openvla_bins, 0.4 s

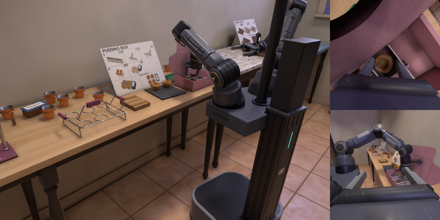R 472 -376 1611, -91 22 -35, -41 -50 76, 110. L 181 -234 1750, -13 80 59, 99 11 7, 61. Base. Camera 598, 3 -90 -44

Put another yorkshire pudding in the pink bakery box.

128 128 128 128 128 128 255 129 116 123 128 128 128 142 128 128 128
